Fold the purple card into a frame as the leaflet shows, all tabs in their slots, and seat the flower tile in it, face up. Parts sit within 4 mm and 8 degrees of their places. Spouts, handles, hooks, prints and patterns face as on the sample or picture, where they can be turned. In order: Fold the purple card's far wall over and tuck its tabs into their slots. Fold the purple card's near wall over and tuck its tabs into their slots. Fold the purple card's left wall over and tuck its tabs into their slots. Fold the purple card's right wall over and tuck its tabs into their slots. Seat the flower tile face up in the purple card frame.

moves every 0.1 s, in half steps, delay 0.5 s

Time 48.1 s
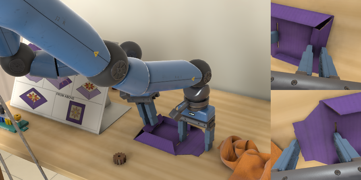C528 R528682489499600501420498561074e474591440 L497677512522596483423528558018e406612506

L502502501500500500496
hold
L503500499500500500497
hold
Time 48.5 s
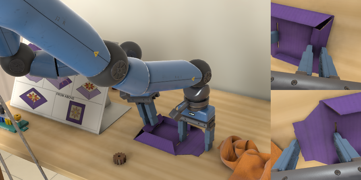C528 R528682489499600501420498561074e474591440 L497677512522596483423528558015e406612506

hold
L504502498500500500500
L505502499505500507497
L505504499512500516500
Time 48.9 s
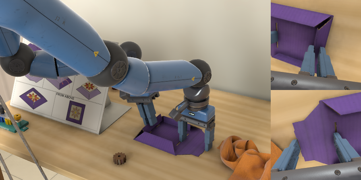C528 R528682489499600501420498561074e474591440 L497677512522596483423527558011e406612506

L506504497514500520500
L507506495512500519500
L507508495507500511500
L507510495
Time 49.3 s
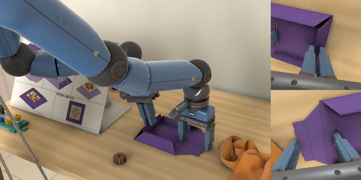C528 R528682489499600501420498561074e474591440 L496677512521597485423526558010e406612506

L507512495
L507514495
L507518495
L507520495
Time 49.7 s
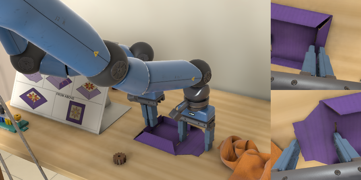C528 R528682489499600501420498561074e474591440 L497678512507600495421508560009e414611506

R497512498 L507524495502498504500
L506528497507498508500
L506532497509500512500
L505534499507500511500
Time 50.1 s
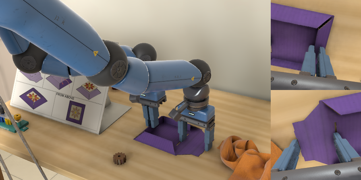C528 R528682489499600501420498561074e474591440 L498678512505600496421507560010e416611506

L505532499496500495500
R501512498 L503528499482500478500
R504506498501500503500 L503520499486500480500
R507502495502498504500 L502514501
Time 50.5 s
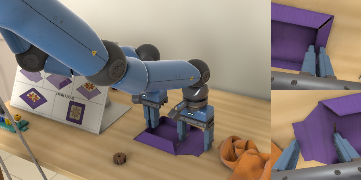C528 R528682489500600501421499561074e474591440 L498679512500600500420500560010e419610505

R507500495501498503500
hold
L503512499
hold
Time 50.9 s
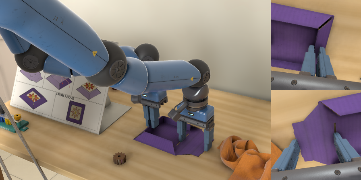C528 R528682489499600502421498561075e474591440 L498679512505600497420506560010e418610506

hold
hold
R503502499
R504504500
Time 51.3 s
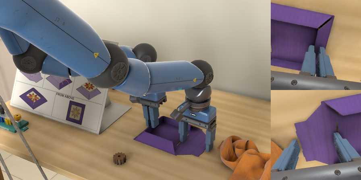C528 R529682488497600503420496560075e474591439 L498678512505600496421507560010e416611506

hold
hold
hold
R499504506
R495504509
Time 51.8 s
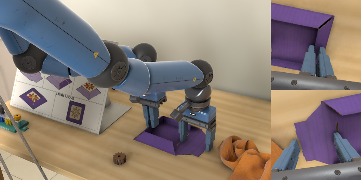C528 R529682488498600502420497560075e474591439 L498678512505600496421507560010e416611506

R491504511 L502514501498500499500
R491502508
R493496508
R494492506501500503500
R503494499
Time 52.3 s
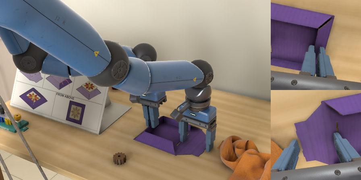C528 R529682488498600502420497560075e475591440 L498678512506600496421507560010e416611506

R508502493
R510510494
R504514500
R496508507
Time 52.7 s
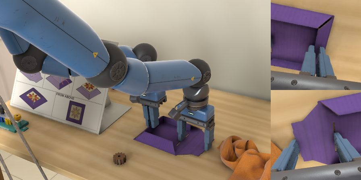C528 R528682489498600502420498560076e473592440 L498678512505600496421507561010e416611506

R489502512
R490498510
R491492508
R491490508
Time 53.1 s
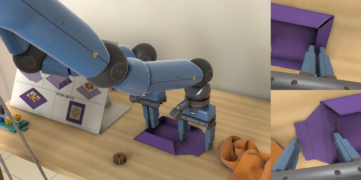C528 R529681488498600502420497560075e474591440 L498678512506600496421507560010e416611506

R490488510
R487490511
R486492513
R483494513
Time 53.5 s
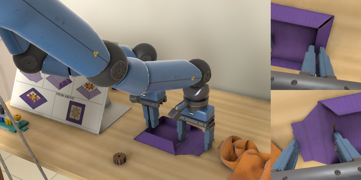C528 R528682489498600502420497561077e474591440 L498678512505600496421507560010e416611506

R483496513
R483500513
R486504513
R486510513
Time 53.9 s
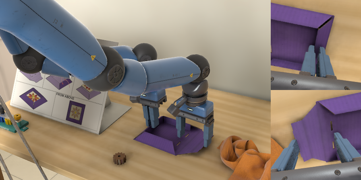C528 R527679489499600501421498561077e472593439 L498678512505600496421507560010e416611506

R485514514
R489516512
R498514503502500501461
R521504487
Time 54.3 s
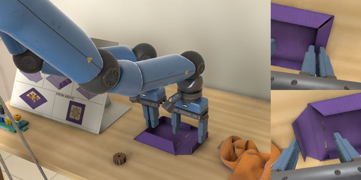C528 R523677492498600502420497560075e469595439 L498678512506600496421507560010e416611506

R543494469
R543496469501500503500
R530506480
R517512491502500504500
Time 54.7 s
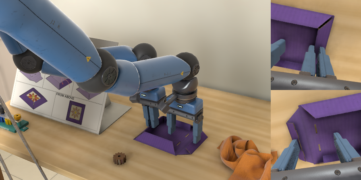C528 R520679494498600502420497560075e468594440 L498678512506600496421507560010e416611506

R508512498502500504500
R502510501501500503500
hold
hold
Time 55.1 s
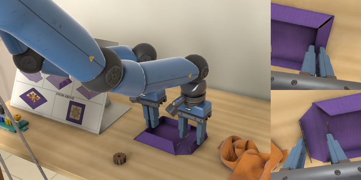C528 R526679490497600503420496560039e472593439 L498678512505600496421507560010e416611506

hold
R501506503
R498510503
R494506506
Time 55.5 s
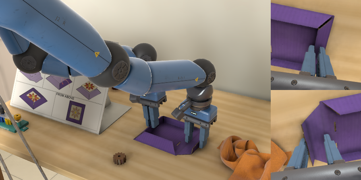C528 R528681488494600504420493560036e475591439 L498678512506600496421507560010e416611506

R493502508
R494498506
R497490505
R494486506
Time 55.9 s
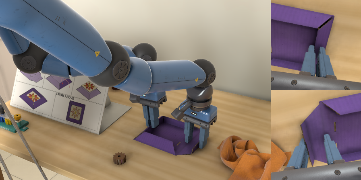C528 R528682488495600505420493560036e475591439 L498678512506600496421507560010e416611506

R493482508
R490480510502500504500
R486480513504500505496
R481482517507500508500
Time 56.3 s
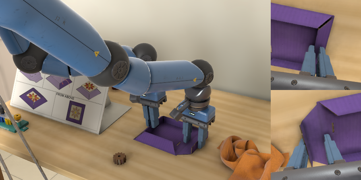C528 R527682489495600504421493560037e475591440 L498678512505600496421507560010e416611506

R476486521510500515500
R476494521512500516500
R476504521513500517496
R480514519513500517500
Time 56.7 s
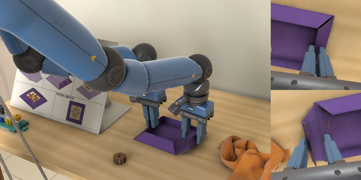C528 R526677490495600505421493560037e472593438 L498678512505600496421507560010e416611506

R485520514512500516496
R493520508
R502514501502500501496 L500514500
R503506502
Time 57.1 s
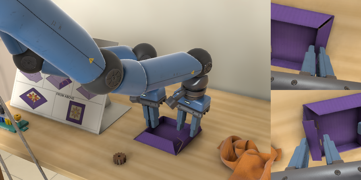C528 R522673493487599510421484560033e471594437 L498678512506600496421507560010e416610506

R502502501500500500497
R507504495
R515506490
R517508491
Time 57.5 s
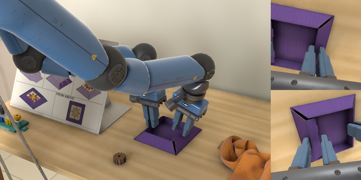C528 R518675496478596517424472558026e474592438 L498678512506600496421507560010e416611506

R513508494
R506506497
hold
R502504501498500499496
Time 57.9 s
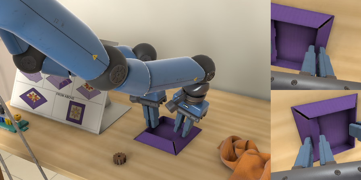C528 R519676496478596517423472558018e474592438 L498678512506600496421507560010e416611506

hold
R502502501500500500500
hold
hold
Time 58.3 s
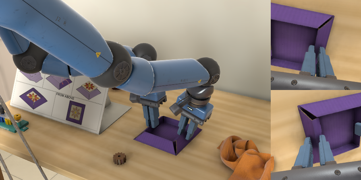C528 R521677494478596517424472558018e476591438 L498678512506600496421507560010e416611506

hold
hold
hold
R502502501500500500496
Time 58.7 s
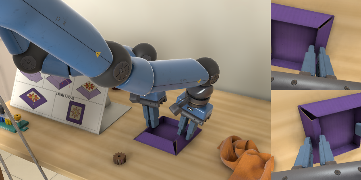C528 R521677494478596517423473558018e476591438 L498678512506600496421507560010e416611506

hold
R502502501500500500497
hold
hold
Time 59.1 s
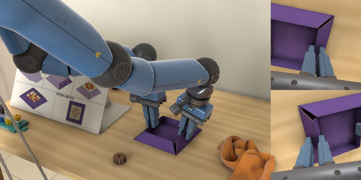C528 R521677494478596517423473558015e476591438 L498678512506600496421507560010e416611506

R498504503494500494500
R497504505487500486497
R497506505486500480500
R497508505488500481500
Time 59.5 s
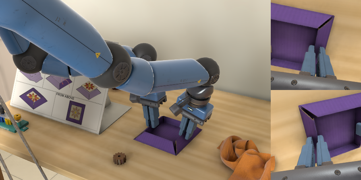C528 R521677494479596517423473558011e476591438 L498678512506600496421507560010e416611506

R496510507491500488500
R494512506
R494514506
R494516506
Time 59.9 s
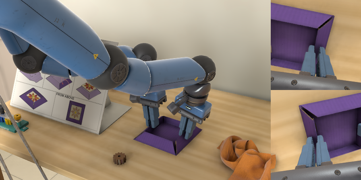C528 R521677494484598512422480559009e473592438 L498678512506600496421507560010e416611506

R494518506502500504500
R494522506
R494526506499500497500
R497530505493500492500
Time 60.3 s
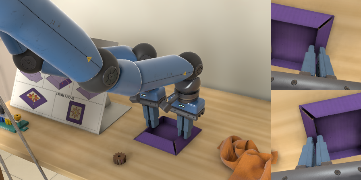C528 R521678494495600504421493560009e469594440 L498678512506600496421507560010e416611506

R498532503491500488500
R498532503491500488500 L501512498
R499520502494500494500 L503508499
R500508500500500500500 L502504501499500502500
